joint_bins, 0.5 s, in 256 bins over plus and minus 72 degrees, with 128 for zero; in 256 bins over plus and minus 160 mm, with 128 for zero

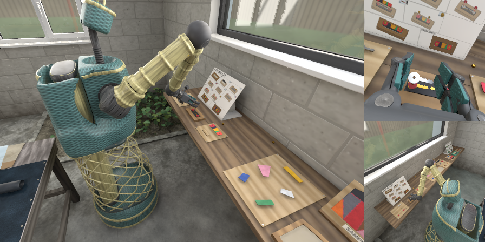R joints 132 15 38 138 40 70 143, 637 -62 94, 81 -7 -59, -9 -100 -1, 55. Torso joints 598. Base. Camera 32 -1070 733, 36 74 -57, 90 -44 1

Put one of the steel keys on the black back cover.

128 128 128 128 128 127 127 120 128 128 128 128
